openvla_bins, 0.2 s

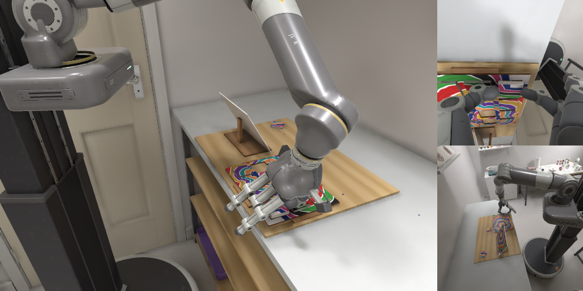R 139 151 705, -17 71 69, -92 13 -36, 39, tips 0 -32 158, 30 110 168, 0 30 160, -30 111 167. Base. Camera 1369, -4 -88 -48

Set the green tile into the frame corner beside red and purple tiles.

128 129 130 135 129 126 41 128 128 128 128 130 127 128 129 128 128 128 128 128 128 128
